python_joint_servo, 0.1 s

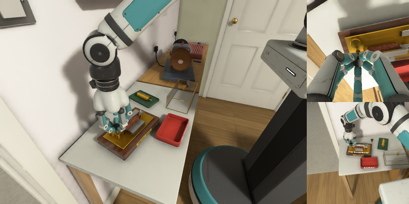R joints -27 60 69 0 51 -160, 653 306 96, 0 -1 -100, -99 -12 0, 20, tips 0 -18 147, 17 -6 147, 11 15 147, -10 15 146, -16 -6 147. Torso joints 720. Camera 446 606 443, 20 -78 -59, -96 -27 2
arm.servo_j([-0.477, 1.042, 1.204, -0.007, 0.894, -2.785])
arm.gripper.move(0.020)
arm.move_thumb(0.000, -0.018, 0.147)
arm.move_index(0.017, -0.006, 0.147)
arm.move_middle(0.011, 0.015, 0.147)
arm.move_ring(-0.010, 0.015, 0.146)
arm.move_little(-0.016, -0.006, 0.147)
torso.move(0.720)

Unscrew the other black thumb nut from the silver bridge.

arm.servo_j([-0.477, 1.044, 1.201, -0.007, 0.895, -2.925])
arm.gripper.move(0.021)
arm.move_thumb(0.000, -0.018, 0.146)
arm.move_index(0.017, -0.006, 0.146)
arm.move_ring(-0.011, 0.016, 0.146)
arm.move_little(-0.017, -0.005, 0.146)
